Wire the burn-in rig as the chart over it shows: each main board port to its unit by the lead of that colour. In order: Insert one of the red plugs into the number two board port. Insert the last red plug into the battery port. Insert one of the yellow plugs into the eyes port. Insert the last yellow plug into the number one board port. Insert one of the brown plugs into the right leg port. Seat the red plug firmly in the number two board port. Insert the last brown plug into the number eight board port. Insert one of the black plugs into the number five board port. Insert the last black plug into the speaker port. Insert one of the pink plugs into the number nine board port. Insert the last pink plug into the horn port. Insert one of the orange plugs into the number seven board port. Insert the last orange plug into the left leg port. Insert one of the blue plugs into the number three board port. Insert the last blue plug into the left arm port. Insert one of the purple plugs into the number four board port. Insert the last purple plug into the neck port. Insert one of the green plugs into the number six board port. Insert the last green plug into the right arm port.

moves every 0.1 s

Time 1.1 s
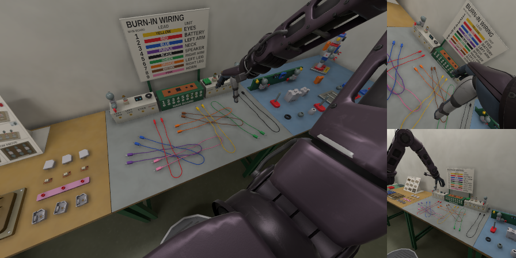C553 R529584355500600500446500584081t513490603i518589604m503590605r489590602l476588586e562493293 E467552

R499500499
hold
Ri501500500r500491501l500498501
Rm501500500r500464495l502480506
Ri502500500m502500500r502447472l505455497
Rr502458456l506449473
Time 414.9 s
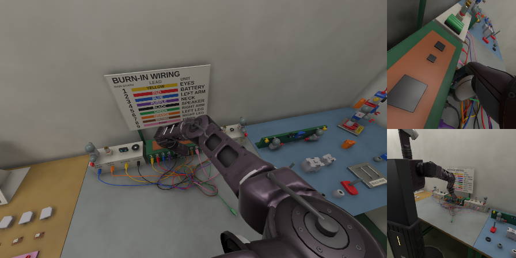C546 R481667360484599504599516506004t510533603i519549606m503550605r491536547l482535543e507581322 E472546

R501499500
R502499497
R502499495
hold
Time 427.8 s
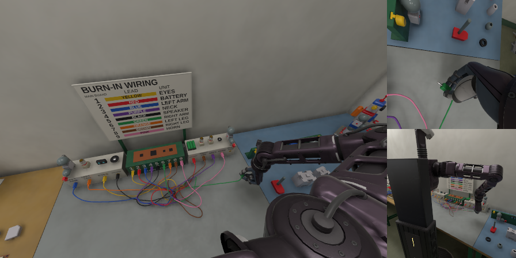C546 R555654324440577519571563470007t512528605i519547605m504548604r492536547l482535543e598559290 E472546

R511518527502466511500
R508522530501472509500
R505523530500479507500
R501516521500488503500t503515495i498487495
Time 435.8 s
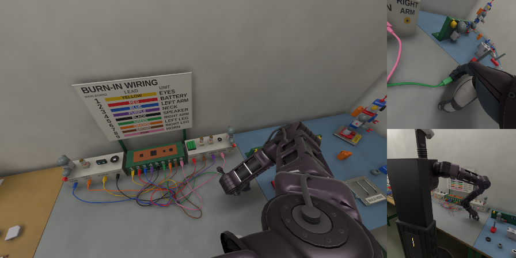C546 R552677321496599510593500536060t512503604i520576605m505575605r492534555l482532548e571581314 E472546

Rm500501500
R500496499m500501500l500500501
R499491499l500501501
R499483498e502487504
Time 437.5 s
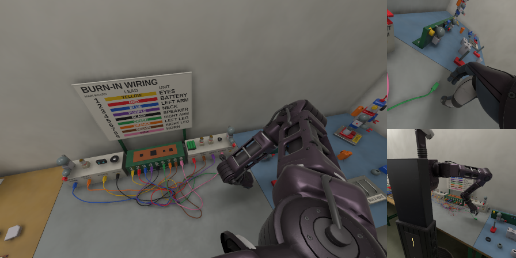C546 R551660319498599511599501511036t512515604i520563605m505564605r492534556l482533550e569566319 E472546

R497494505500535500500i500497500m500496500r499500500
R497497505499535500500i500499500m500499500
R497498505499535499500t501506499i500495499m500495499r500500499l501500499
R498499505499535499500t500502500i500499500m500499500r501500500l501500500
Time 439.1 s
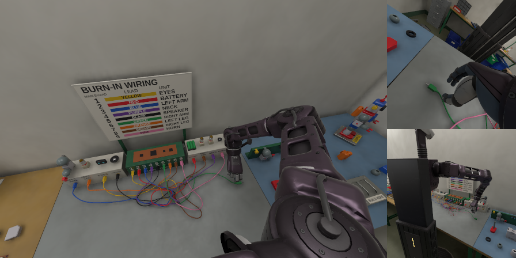C546 R549661328510599499499499400026t513520604i520559605m505559606r492534556l483533550e570569318 E472546

hold
R506509495501501500500
R511520493501503500500
R513531492501503499500
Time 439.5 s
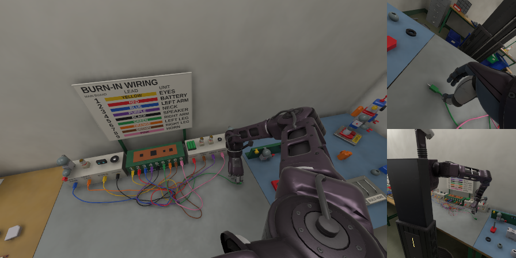C546 R551664327510599500498500400026t513520604i520559605m505559606r492534556l483533550e570571317 E472546

R510536493501503500500
R506531495
R503520497
R500509499
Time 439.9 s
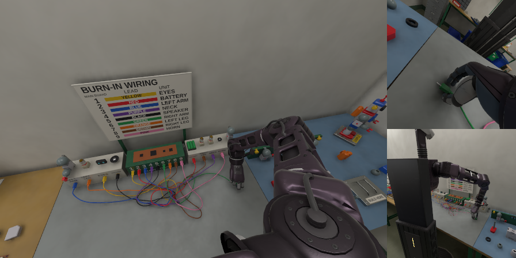C546 R554676325510599500495500400026t513520604i520559605m505559606r492534556l483533550e567578317 E472546

hold
hold
Rt500504500i500496500m500495500
hold
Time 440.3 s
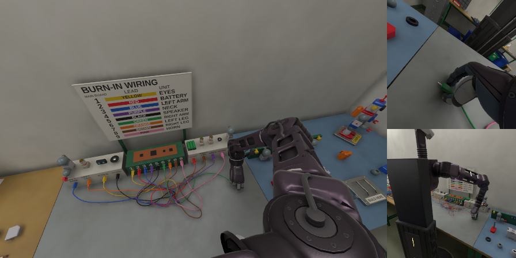C546 R554677325510599500495500400025t513521604i520558605m506558605r492534556l483533550e567579317 E472546

Ri500496500
Rt500503500i500496500m500495500
Ri500496500
Rt500503500i500496500m500496500
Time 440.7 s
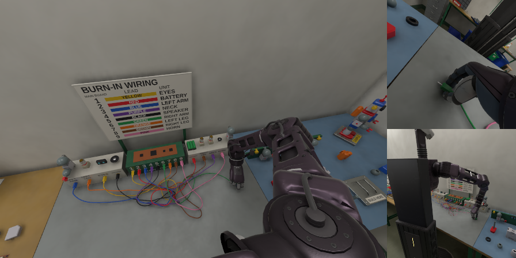C546 R554677325510599500495501400015t513525604i520553605m506552605r492534556l483533550e567579317 E472546

Rt500503500i500496500m500496500
Rt500503500i500496500m500496500
Rt500501500i500496500m500498500
Rt500499500m500501500
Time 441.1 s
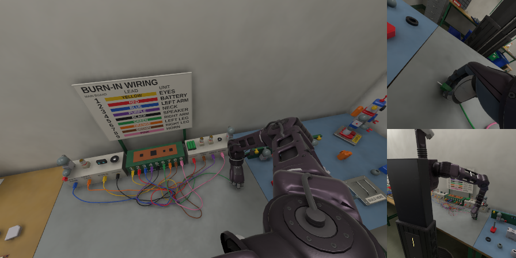C546 R554677325510599500495501400010t513526604i520549605m506549605r492534556l483533550e567579317 E472546

Rt500506498i499498499m499498499r500500499
Rt501514496i499496498m499495498r500500497l500500498
R500499499t502519494i498493497m499492497
R499493497500501499500t502516494l500500498
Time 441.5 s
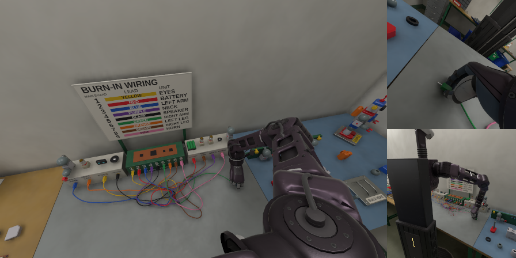C546 R554677325510599500495501400008t513528604i520548605m505549604r492534554l482533549e567579317 E472546

R500487492500503499500i499491497m500492497r500500498l500500498
R500483477500507500500t501513496i499493497m500493497r500500498
R500483462500512500500t501510497i499494498m500494498r500500498l501500498
R498486452499516500500t501511497r500500498
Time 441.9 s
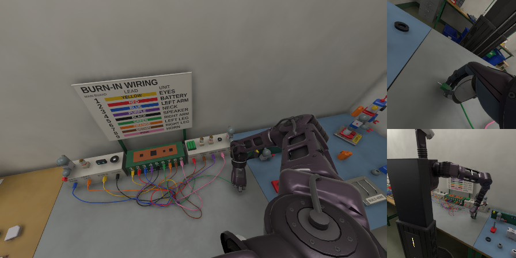C546 R554671317511599499487501401007t513528604i520548605m505549605r492534551l482533546e574574314 E472546

R496490449499517500500t501514496i499493498m499493497r500500498l500500498
R494495448500518501500t502516494i499492497m499492496r500500498
R492497448500519501500r500500498l500500498
R490498449499519500500r500501498l500501499
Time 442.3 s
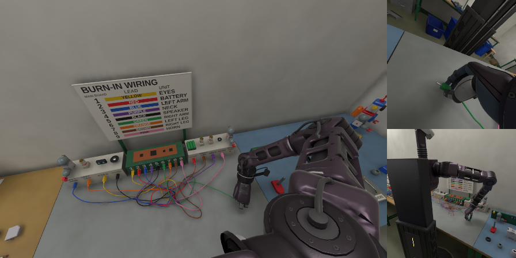C546 R552669298510599497463501407006t513529604i521548605m505548605r492534549l482533544e584570306 E472546

R490498449499518500500l500501499e518499481
R493500451500517500500
R498501455500515501500
R503502467500510501500t501515495i497491497r499501499l500501499
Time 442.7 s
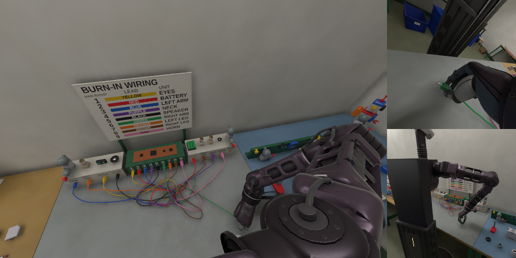C546 R549669279509599495443501418006t513529604i521548605m504548605r492535548l482534543e590569300 E472546

R505502479499505500500
R505501490499502500500t501512496i498492497m500494497
Rt501510497i499494498m501495498r500501500
hold
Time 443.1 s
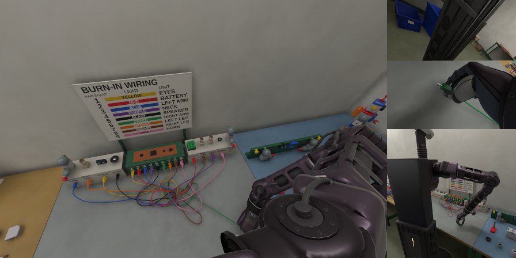C546 R551669274508599493439500420007t512529604i520548605m505548605r491536547l482535542e592569298 E472546

hold
R504500496
R508500492t502517494i498492496m499492496
R512500490t502519493i498491496
